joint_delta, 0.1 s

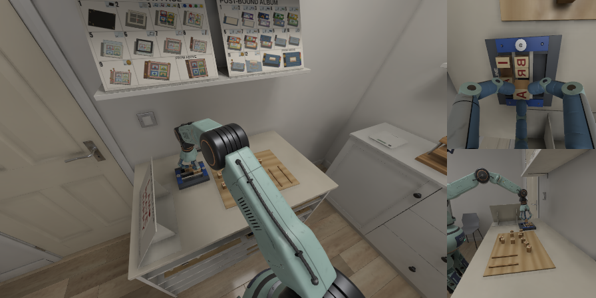R joints -11 53 62 -3 54 -135, 658 122 84, 10 -1 -100, -84 54 -9, 25, tips 0 -20 132, 18 10 133, -18 10 133. Torso joints 311. Base. Camera 47 178 722, 70 -29 -65, -39 -92 0

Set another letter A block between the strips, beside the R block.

R495508496499492481485t500506496i489495493m510495494 B500500500
